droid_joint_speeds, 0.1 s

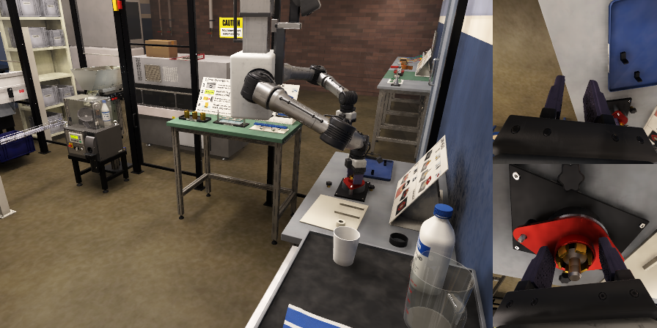R joints 71 28 -103 95 69 -70 57, 479 -101 62, 0 0 -100, 29 -96 0, 66. L joints 78 56 -96 117 76 -78 -62, 441 259 178, 0 -1 -100, 82 -58 1, 30. Torso joints 468. Camera 276 -1651 746, -17 91 -39, 98 19 1

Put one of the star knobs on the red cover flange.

[0.10, 0.04, 0.03, 0.11, 0.08, -0.09, -0.11, 0.30, 0.00, -0.01, 0.00, 0.00, 0.00, 0.00, 0.01, 0.68, 0.001]
